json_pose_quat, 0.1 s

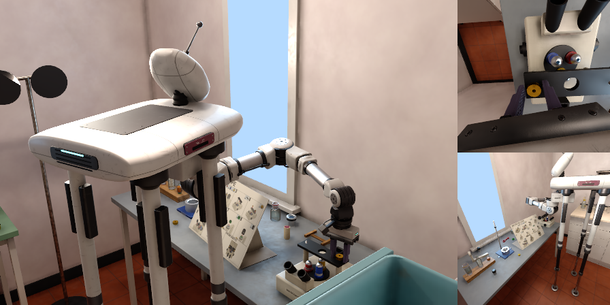R 383 -481 165, 0 0 -100, 14 99 0, 35. Base. Camera -938 -944 1026, 78 53 -33, 56 -83 -3
{"arm": {"position": [0.383, -0.481, 0.165], "rotation": [0.001, 0.071, 0.997, -0.001], "gripper": 0.035}, "base": [0.000, 0.000, 0.000]}

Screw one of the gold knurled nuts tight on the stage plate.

{"arm": {"rotation": [0.001, -0.203, 0.979, -0.001]}}
